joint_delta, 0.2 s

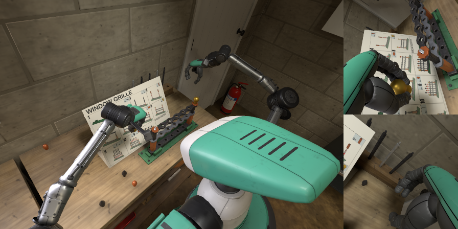R joints 8 108 29 103 100 -71 22, 522 -385 274, 2 2 -100, 100 1 2, 35, tips 15 22 124, 24 72 125, 6 72 125, -10 40 66, -21 39 59. L joints 118 49 -76 116 103 -66 -8, 465 35 248, 22 -1 -98, -25 97 -6, 10, tips 15 -32 124, 24 -56 126, 7 -58 125, -10 -40 59, -20 -38 56. Torso joints 157. Base. Camera 98 321 815, 41 -57 -71, -71 -69 15

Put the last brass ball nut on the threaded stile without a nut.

R501500500500500499500500t499500500i500500500m500500500r500500500l500500500 L521429476504466523583490t501485495i498509497m499507497r500500500l501500500 B500500500
